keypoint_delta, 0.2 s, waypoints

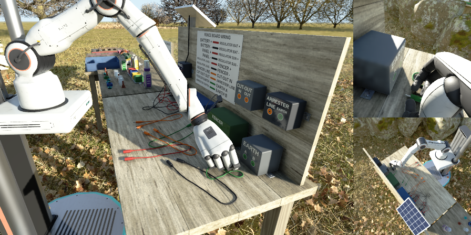R 202 494 657, 40 91 12, 29 0 -96, 9, tips 24 45 155, 25 89 157, 9 62 105, -14 58 92, -31 56 84. Base. Camera 495, 0 42 91, 100 0 0

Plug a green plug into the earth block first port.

R499500499501500496499500504t499500500i501499500m500500501r500499501l501499501 B500500500
